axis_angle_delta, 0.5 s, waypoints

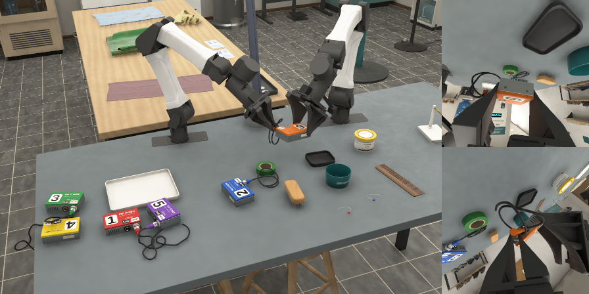R 259 -14 116, 55 59 -59, -38 81 45, 11. L 283 78 109, 31 -63 -71, 92 38 6, 60. Camera 1529 -363 831, -85 12 -51, 17 99 -4

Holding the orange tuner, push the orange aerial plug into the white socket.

right position: -0.1 0.0 0.2; rotation: 0.97 -0.20 0.17 0.4; gripper: 2.6
left position: 0.0 0.0 0.0; gripper: 5.0
